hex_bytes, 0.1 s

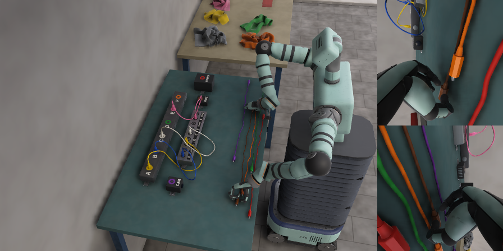R 293 1407 1583, 12 82 56, -97 -3 24, 12, tips 14 22 91, 15 57 92, 6 36 62. L 146 1408 960, -22 82 -53, 94 3 -34, 11, tips 14 -23 90, 15 -56 91, 5 -37 62. Base. Camera 2275, -4 69 72, 100 5 0

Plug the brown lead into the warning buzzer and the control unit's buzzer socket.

80A7F480C800800800DAC8008008008008008008008008008077FE80B800800800DC3800800800800800800800800800800800800
